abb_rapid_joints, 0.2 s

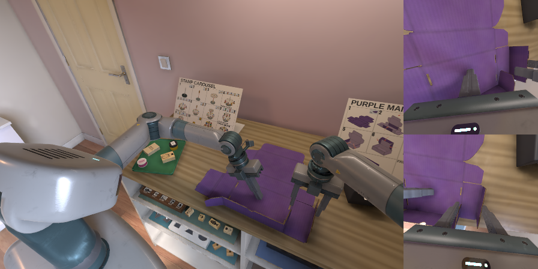R joints 93 44 -90 108 -87 89 -123, 577 -212 81, 0 4 -100, 13 -99 -4, 70. L joints 81 26 -89 105 83 -61 85, 572 -49 15, 6 -47 -88, 8 -88 47, 0. Torso joints 660. Base. Camera 75 -257 755, 57 54 -62, 63 -77 -10
T_ROB_R: MoveAbsJ [92.9,43.8,-90.3,108.1,-86.6,88.9,-122.9], vmax, fine, tool0;
T_ROB_R: g_MoveTo 70.2;
T_ROB_L: MoveAbsJ [81.0,25.7,-89.1,105.4,83.1,-61.2,84.9], vmax, fine, tool0;
T_ROB_L: g_MoveTo 0.0;
Set_torso [659.9];
Set_base [0.0,0.0,0.0];

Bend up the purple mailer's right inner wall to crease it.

T_ROB_R: MoveAbsJ [92.3,44.3,-90.0,106.0,-86.2,88.3,-125.6], vmax, fine, tool0;
T_ROB_R: g_MoveTo 70.1;
T_ROB_L: MoveAbsJ [79.9,25.0,-90.2,104.4,82.4,-61.0,84.6], vmax, fine, tool0;
T_ROB_L: g_MoveTo 0.2;
Set_torso [658.1];
Set_base [-0.1,0.1,0.0];
